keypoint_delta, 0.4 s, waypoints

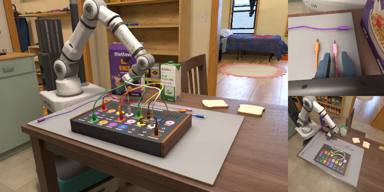R -132 329 1150, -60 71 36, 51 0 86, 22. Base. Camera 392, -1 30 95, 100 3 0

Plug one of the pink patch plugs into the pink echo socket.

R474542514493492501492492501 B500500500
